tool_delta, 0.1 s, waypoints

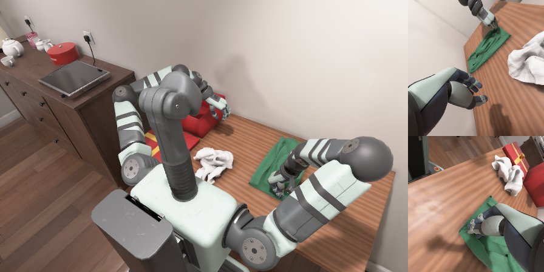R 187 835 563, 24 95 -18, -76 31 57, 0, tips 12 35 106, 18 41 105, 4 43 107, -10 39 102. L -11 713 884, 4 100 9, -93 0 36, 18, tips 13 -24 105, 18 -54 106, 3 -55 106, -11 -54 102. Base. Camera 863, -8 67 73, 99 11 0

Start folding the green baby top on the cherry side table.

R500506502504499500500t505536482i496480489m501487493r500501500 L500499500t500501500i500500500m500500500r500500500 B500500500
